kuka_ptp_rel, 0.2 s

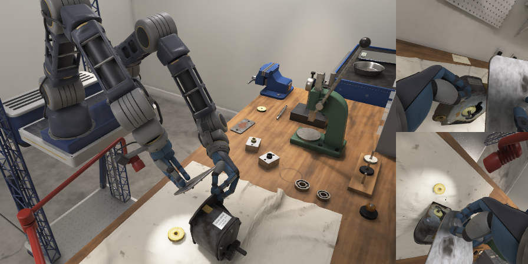R joints 16 32 0 94 -149 -47 -12, 764 -229 196, 76 -1 -65, -55 53 -65, 18, tips 11 24 104, 16 54 105, 4 55 105, -10 48 102. L joints -20 52 -8 92 131 43 -62, 830 -164 151, 7 -93 -36, -98 -13 14, 0, tips 10 -33 104, 17 -38 104, 1 -45 105, -12 -46 104. Torso joints 626. Camera 1123 -674 704, -48 70 -54, 83 56 -1

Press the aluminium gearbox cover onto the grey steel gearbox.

R: GRIP(2.7)
L: PTP_REL {A1 1.94, A2 0.61, A3 1.88, A4 -4.91, A5 -9.86, A6 -4.54, A7 11.74}
L: SET_thumb({thumb_x 1.2, thumb_y -0.1, thumb_z 0.1})
